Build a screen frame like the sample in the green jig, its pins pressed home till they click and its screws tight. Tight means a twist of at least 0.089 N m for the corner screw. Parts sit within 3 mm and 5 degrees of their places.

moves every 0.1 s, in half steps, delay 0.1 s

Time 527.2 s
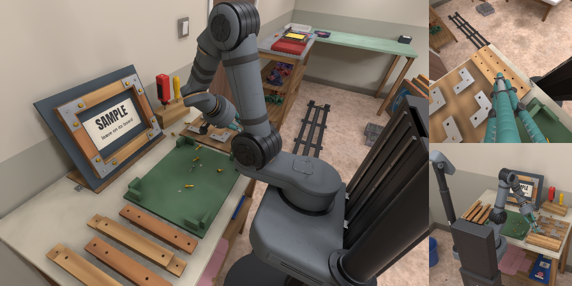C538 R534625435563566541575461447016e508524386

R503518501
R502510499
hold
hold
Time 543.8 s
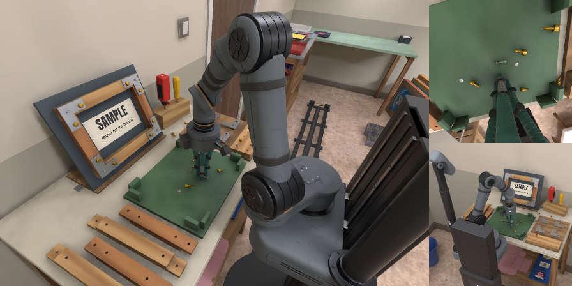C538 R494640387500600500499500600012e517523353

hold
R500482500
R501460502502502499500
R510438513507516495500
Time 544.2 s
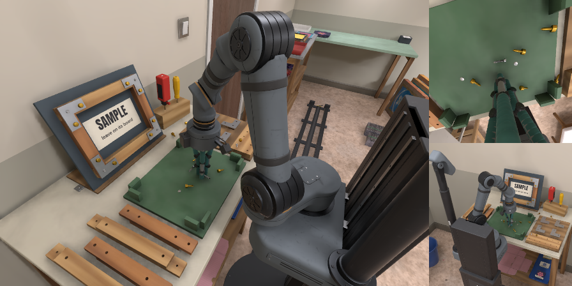C538 R494637387500600500499500600011e518523352

R521428528511532491500
R535442548519546488500
R549464564524556485500
R554482571528560488500
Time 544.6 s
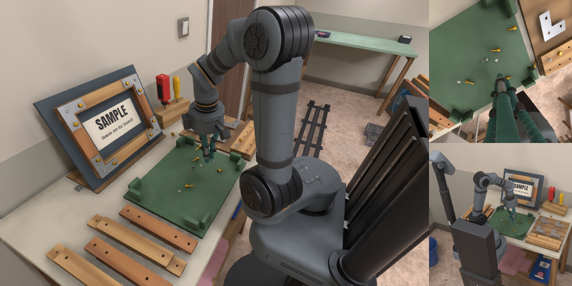C538 R500624395508599511526487596011e522520345

R553494569528558490500
R552498567532558493500
R549500566534556494500
R549500564537556495500
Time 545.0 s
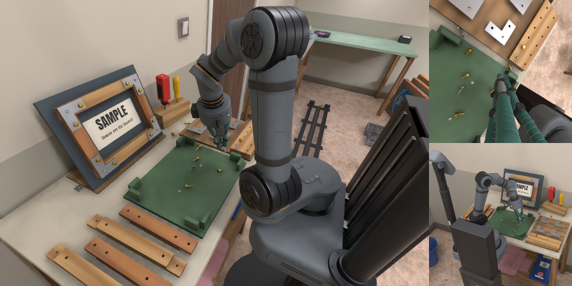C538 R512622410522594526563466570011e521520348

R548500562540554498500
R549500564542552502500e498522516
R549500564543550504500
R553500565545548505500
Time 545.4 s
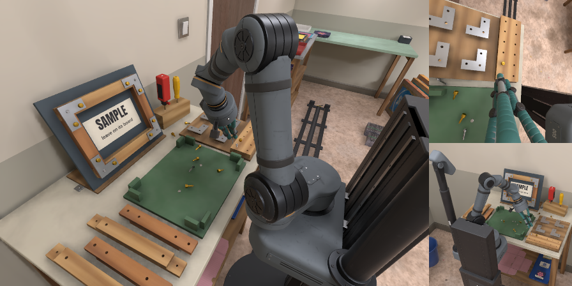C538 R523622424536584540583452527011e520523353

R551502570546546507500
R552506573547544509500
R553512569545538509500
R541522550534526508500
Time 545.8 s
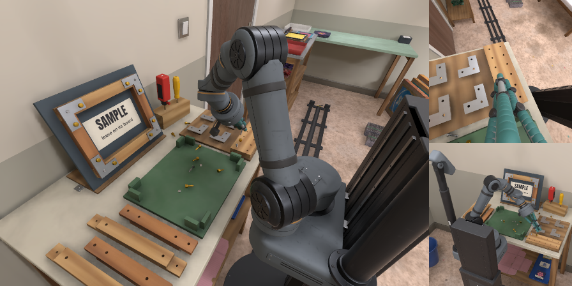C538 R534622439547571552588456481011e519530360

R524528531522516506500
R510524513
R503518503504502500500
R500512500
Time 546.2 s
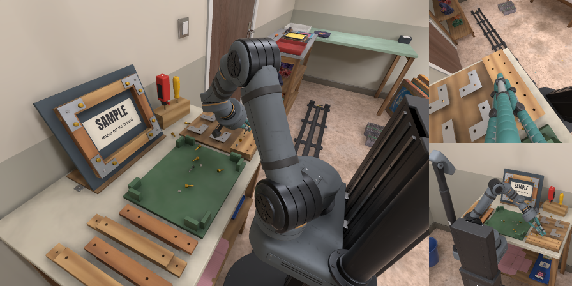C538 R539627445551565556586462466011e519536366

hold
hold
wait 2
R503506501
R506510504
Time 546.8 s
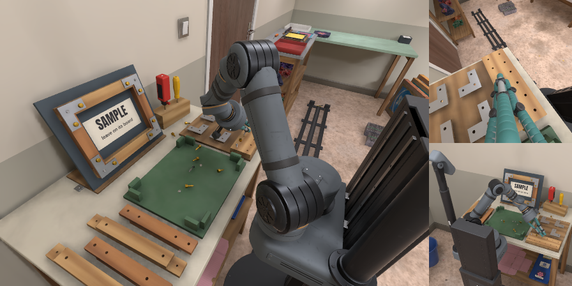C538 R539628445551565557586463466011e518537367

R504510505
R501508502
R499506498
R498506496
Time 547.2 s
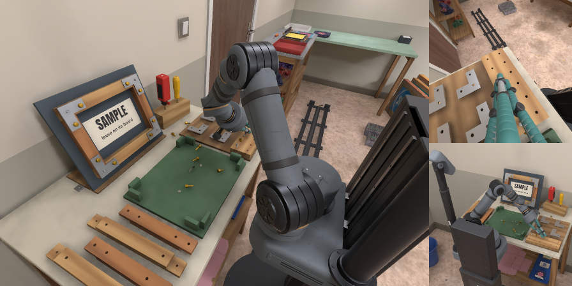C538 R539630446551565557586463466011e518539368

R495502493
R492498492
R492498490
R491502489
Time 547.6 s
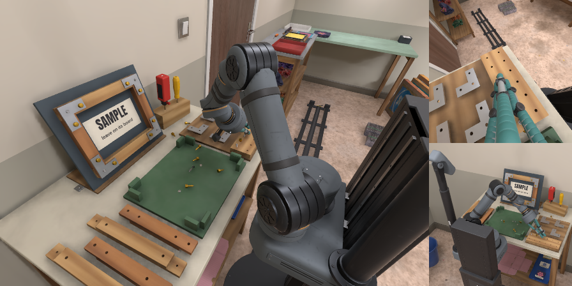C538 R539630445551565557586463466011e518539367

R492504490
R494506492
R496506495
R500508500
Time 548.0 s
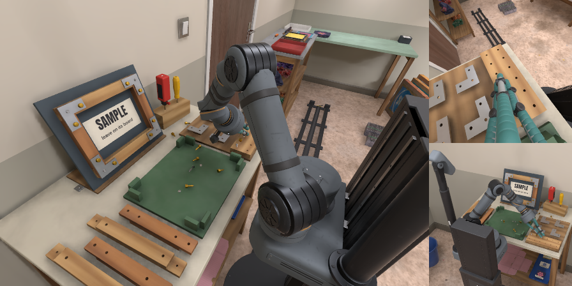C538 R537631443551565557586463466011e517539366

hold
hold
hold
hold
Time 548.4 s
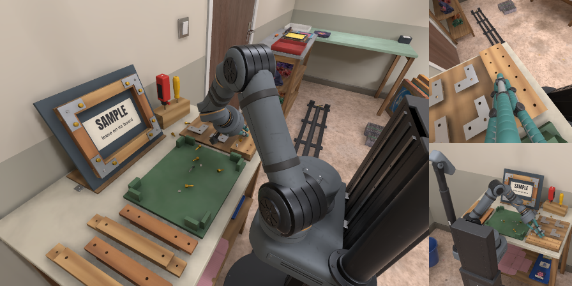C538 R537632443551565557586463466011e517540367

R500500500500500500509
hold
hold
hold
hold
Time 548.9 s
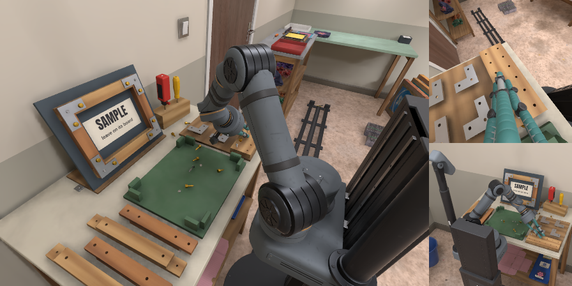C538 R537632443551565557586463466021e517539367

hold
R500492500
R500476500
R491466493497500503500
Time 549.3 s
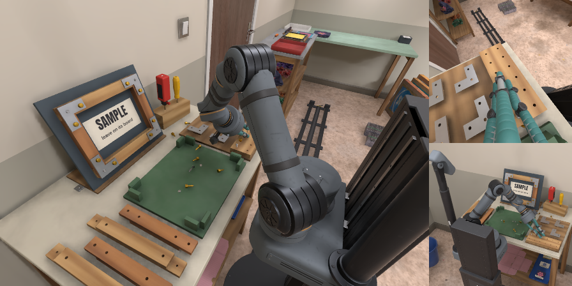C538 R537631443551565557586463466021e517539367

R473466481492500508500
R450474464485504517505
R427486446477506527500
R412496435467508535500
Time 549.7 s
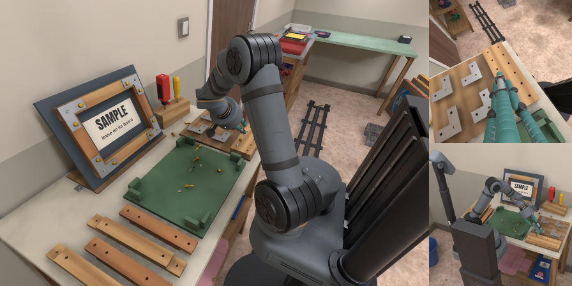C538 R531625438547571552588467467021e517532361

R406502431463510541500
R402506432459510543500
R403506430459510543500
R408510435462510540500
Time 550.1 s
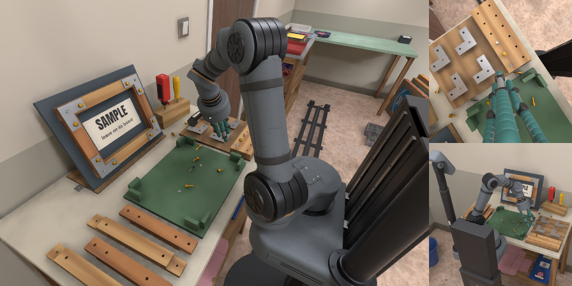C538 R511625423525592528593484467026e517526358

R419516441467510531500
R438524455475506523500e495514519
R462530472483504516500
R485530485490502508500
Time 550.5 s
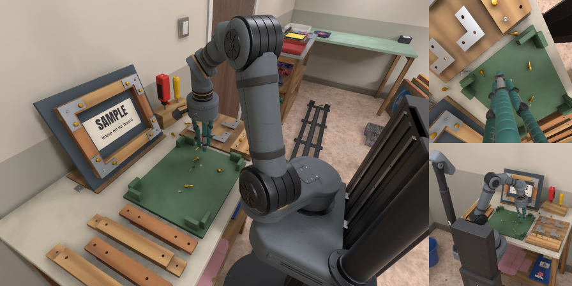C538 R494628411504600505593498464026e516526361

R497522497
R499514498
hold
R500502500
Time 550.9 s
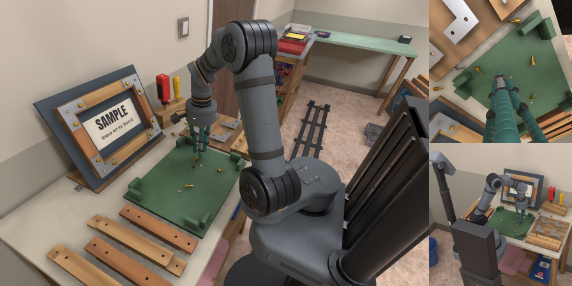C538 R492633409500600501593500463026e515528364

hold
hold
hold
hold
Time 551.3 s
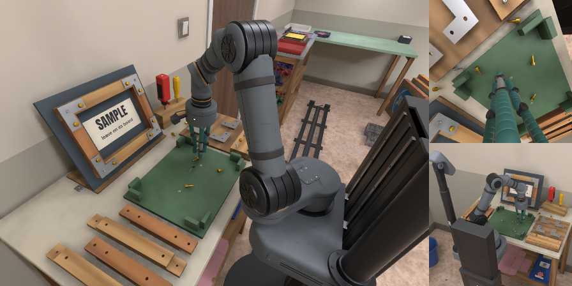C538 R492633409500600501593500463026e515528364

hold
hold
R500514500499502503500
R500528500
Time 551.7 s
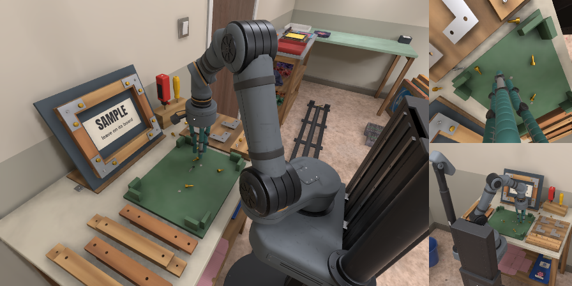C538 R492633409500600501593500463026e515528364

R498530501
R498524501
R500514500
R502504499500500500488
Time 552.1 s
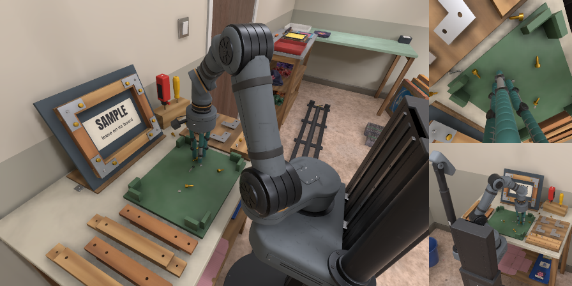C538 R491639409499600500593501462026e514530367

hold
R500502500
hold
hold
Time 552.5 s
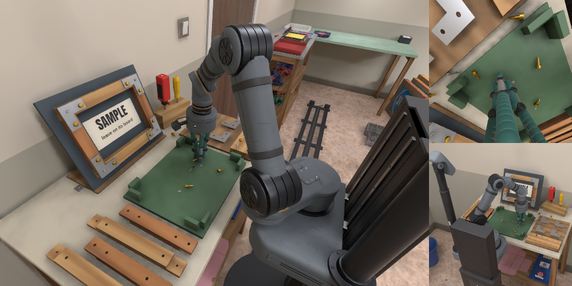C538 R492640409499600500593501462016e514531367

R500480500
R503458501502500499500
R518438506510498492500
R535430511518496482500
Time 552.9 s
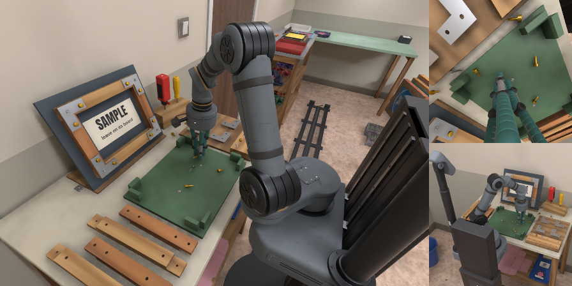C538 R492635409499600501593501462016e515529365

R552444515523494477500
R569466519524492475500
R576484520525492472500
R574492521527494471500
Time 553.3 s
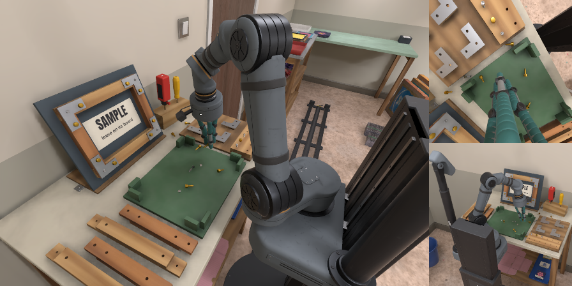C538 R503623412514598517594493466016e518524354

R571496520527494471500
R571498520524494470500
R573500519524494470500
R574500521524494470500
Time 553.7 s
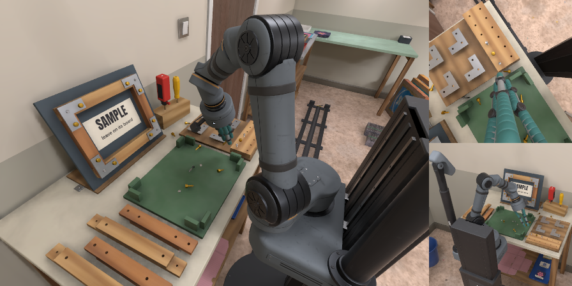C538 R519622417532587536592480467016e521523349

R578504520524494470500
R578512520525494472500e506528510
R559524517519496477500
R536530509514498486500
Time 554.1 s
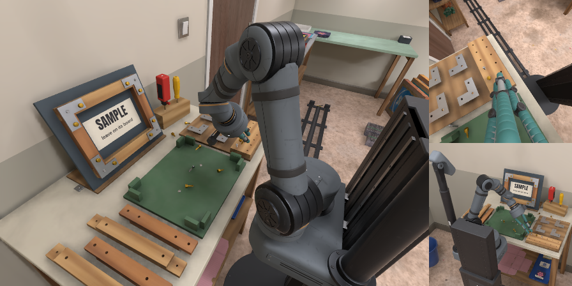C538 R536623421547571553588466466016e522527350

R515528505508498492500
R504518500
R501510497
R500506500
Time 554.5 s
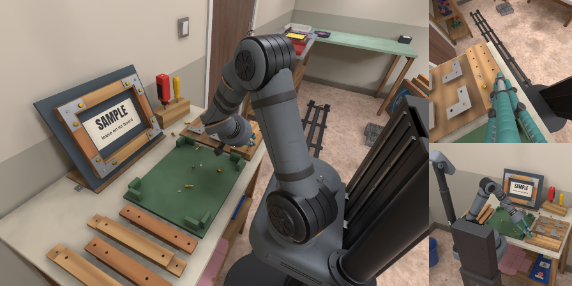C538 R541628423551564558586463465016e521532353

hold
hold
hold
R500506500
R501512502
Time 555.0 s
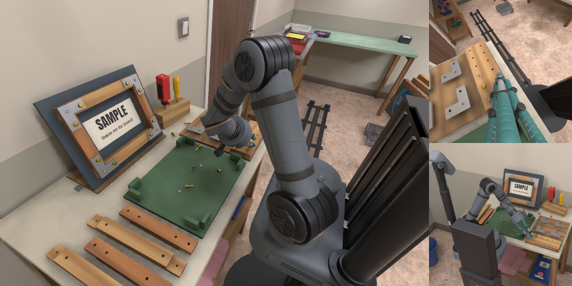C538 R541629423551564558586463465016e521532354

R498512501
R497510499
R496504495
R495500493
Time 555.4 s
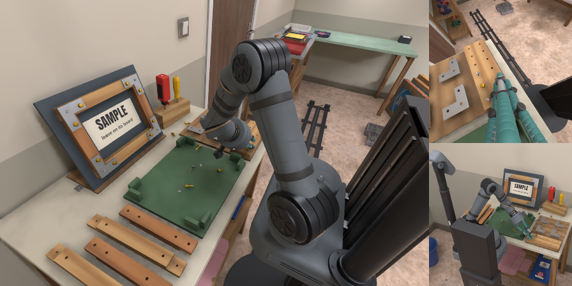C538 R540631423551564558586463465016e520534355

R492498492
R492500492
R492502492
R492504492
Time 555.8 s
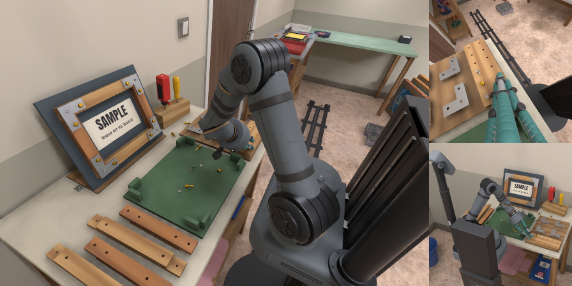C538 R539631422551564558586463465016e519534354

R493506494
R496506495
hold
R500502500
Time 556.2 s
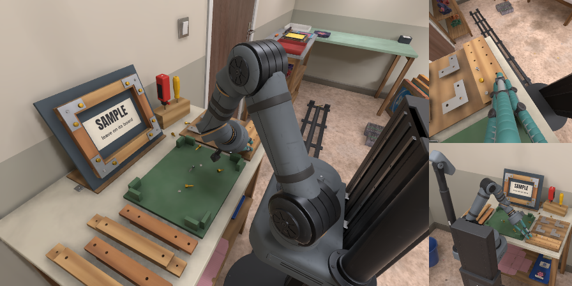C538 R538632420551564558586463465016e518534354

hold
hold
hold
hold
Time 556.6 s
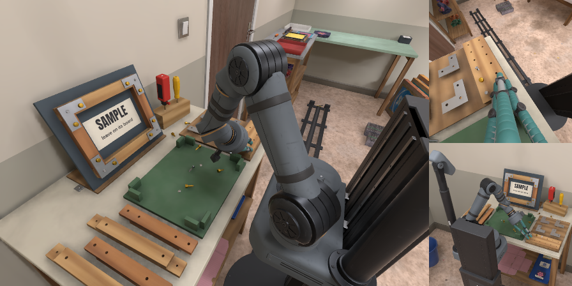C538 R538633420551564558586463465016e518534354

hold
hold
hold
R500500500499500498510
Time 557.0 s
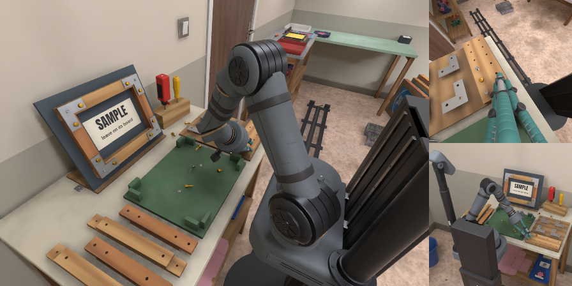C538 R538633420551564558586463465016e518534354

hold
R500500500500500500500
hold
R500496500
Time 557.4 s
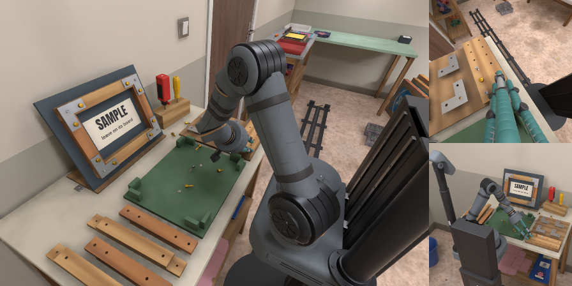C538 R538633420551564558586462465026e518535354

R500478500
R492462497496500502495
R463462483488498507500
R429472471476496516500
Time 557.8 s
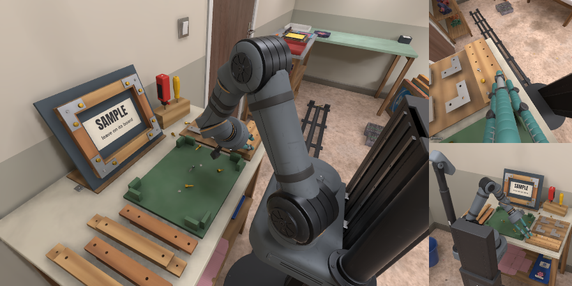C538 R537628420551565557586463466026e519531352

R401486461461492525500
R386498455449490534500
R376504452445488540500
R373506451446486542500
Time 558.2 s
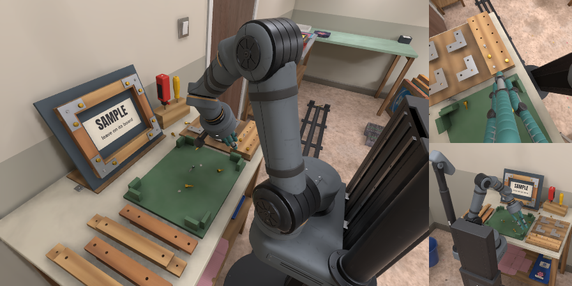C538 R518624411535585539593471480021e519524347

R381512454453486539500
R397520461461488536500
R432532472473492524500
R463536483485494515500
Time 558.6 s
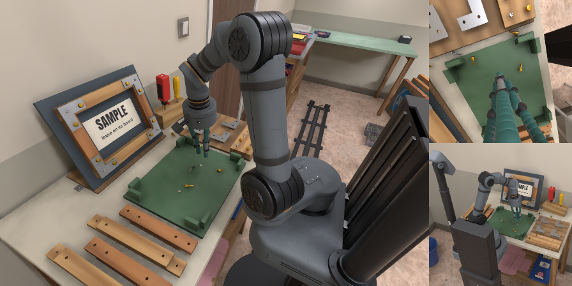C538 R493627401507599508600493496021e516523354

R484528492
R497516497497500503500
R500508500
R500504500
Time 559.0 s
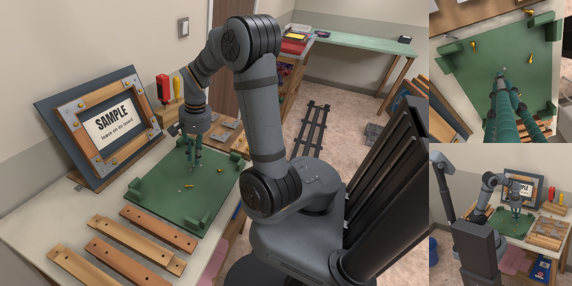C538 R488633399500600501600500499021e514525358

R500502500
hold
hold
R500514500500502500500e498510501
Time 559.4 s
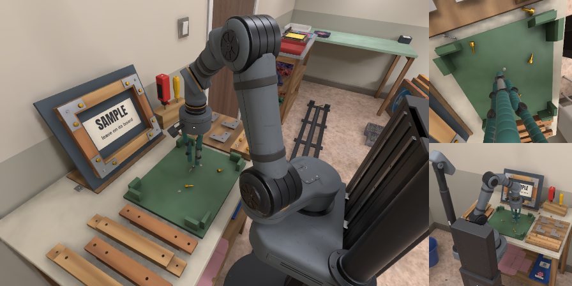C538 R488633399500600501600500499021e514525358

R498528501499504503500
R497530499
R500526500500500500500
R500514500
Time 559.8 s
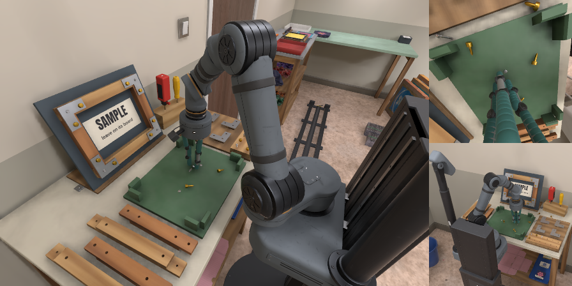C538 R487639399499600500600501497021e513528360

R499504498500500500488
hold
R500502500
R500502500
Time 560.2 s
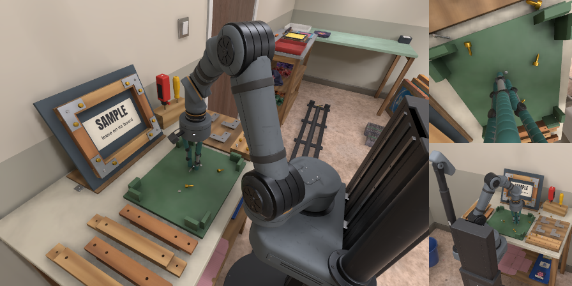C538 R487640399499600500600501497014e512528361

hold
hold
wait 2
R500482500
R503458503501500497500
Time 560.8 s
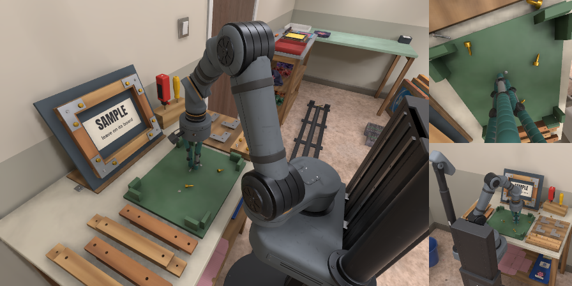C538 R487640399499600500600501497011e512528361

R515438509505504491500
R531428517511510485500
R554442530515514479500
R573462539518516475500
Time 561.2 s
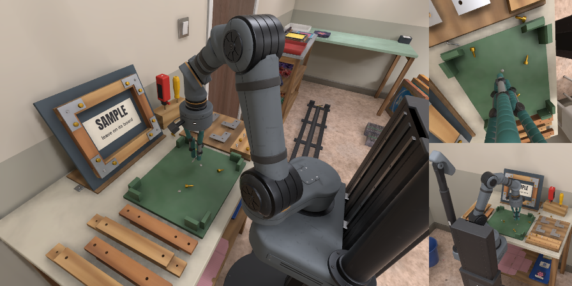C538 R491627401505600504600495494011e515524355

R579482545520518474500
R579494543520518474500
R575498540521516474500
R573500541524516475500
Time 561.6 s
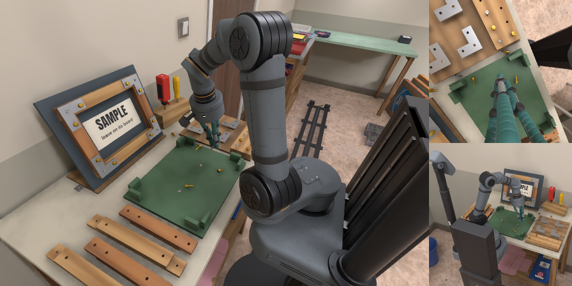C538 R507622410524596517596480479011e517523354

R572500542524516475500
R573500541524514475500
R576500542525514477500
R578500541526514478500
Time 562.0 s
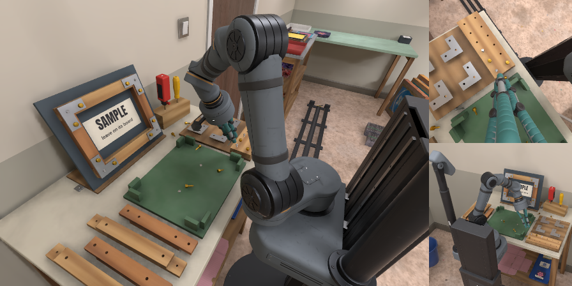C538 R523622419543585529587468463011e516525357

R581504542526512478500e503528523
R576512542525510481500e503534529
R558522530520508485500e498530531
R534530518513504490500
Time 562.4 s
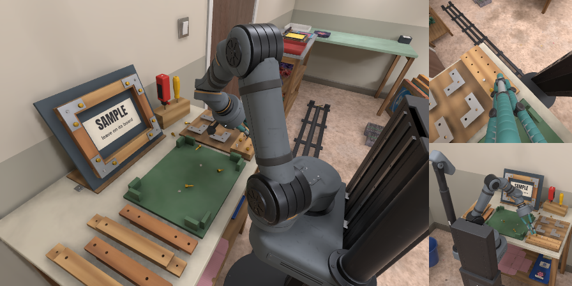C538 R541622428559571538578464449011e517530362

R516526508
R505516502
R502508499
R500504500
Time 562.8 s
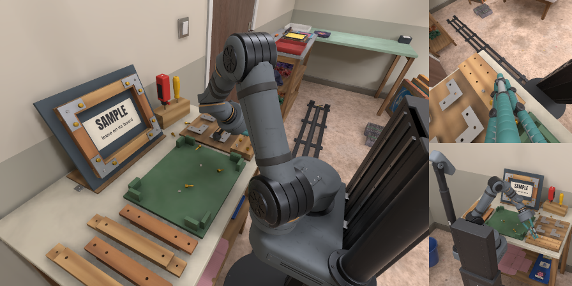C538 R545627431562566541575463445011e516534366

hold
hold
hold
R500508500
R500512500
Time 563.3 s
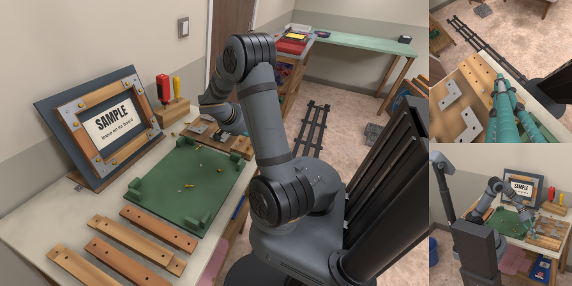C538 R545628431562566541575464445011e516534366

R500512500
R498508501
R497506499
R497506499
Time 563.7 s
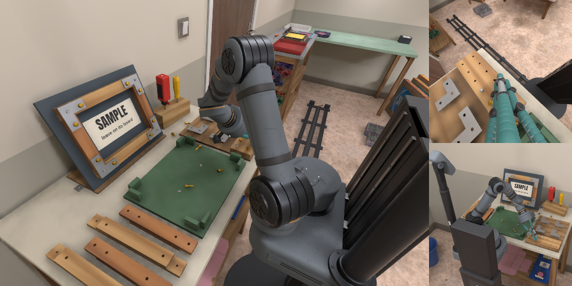C538 R545630431562566541575464445011e515536368

R496502495
R492498492
R490498491
R488500492
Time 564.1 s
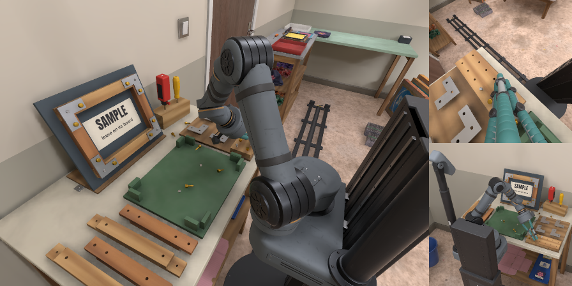C538 R544631430562566541575464445012e515536367

R489504494
R493506494
R497508497
R499508498
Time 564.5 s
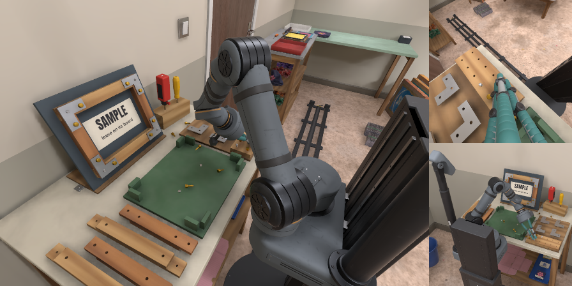C538 R542631429562566542575464445011e514536366

hold
hold
hold
R500500500500500500509
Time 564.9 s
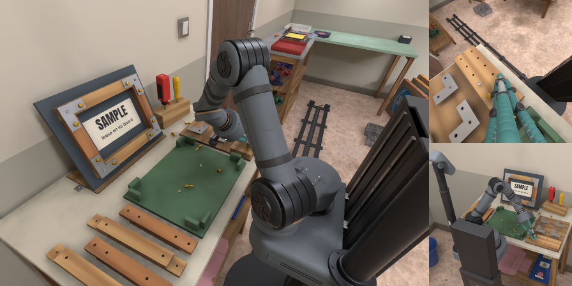C538 R542632429562566541575464445011e513537367

hold
hold
hold
hold
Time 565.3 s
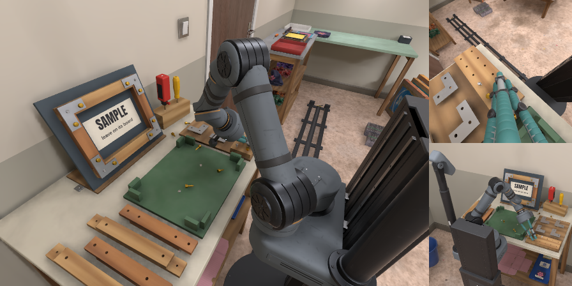C538 R542632429562566541575464445021e513537367

hold
R500490500
R500472500
R484464504496496500505
